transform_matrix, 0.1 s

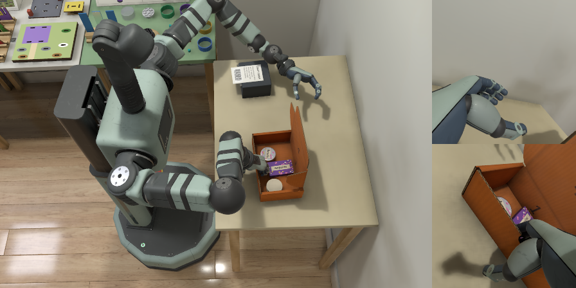R 400 -16 820, -17 -5 -98, 93 32 -18, 47, tips 13 9 105, 17 68 105, 4 69 105, -11 70 102. L 567 229 939, 20 -96 -21, -98 -20 0, 55, tips 13 -5 105, 18 -73 105, 3 -74 105, -10 -73 102. Base. Camera 422 -620 2155, -11 46 -88, 99 12 -5
right matrix: -0.321 0.932 -0.170 0.400 0.947 0.317 -0.053 -0.016 0.005 -0.179 -0.984 0.820; gripper: 0.047; thumb: 0.013 0.009 0.105; index: 0.017 0.068 0.105; middle: 0.004 0.069 0.105; ring: -0.011 0.070 0.102
left matrix: 0.040 -0.980 0.197 0.567 -0.206 -0.201 -0.958 0.229 0.978 -0.002 -0.210 0.939; gripper: 0.055; thumb: 0.013 -0.005 0.105; index: 0.018 -0.073 0.105; middle: 0.003 -0.074 0.105; ring: -0.010 -0.073 0.102
base: 0.000 0.000 0.000

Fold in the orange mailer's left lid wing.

right matrix: -0.324 0.927 -0.188 0.398 0.946 0.318 -0.063 -0.017 0.001 -0.198 -0.980 0.815; gripper: 0.050; index: 0.018 0.072 0.105; middle: 0.003 0.072 0.105; ring: -0.010 0.071 0.102
left matrix: 0.041 -0.980 0.197 0.567 -0.206 -0.201 -0.958 0.226 0.978 -0.001 -0.210 0.939; gripper: 0.056; thumb: 0.013 -0.006 0.105; index: 0.018 -0.074 0.105
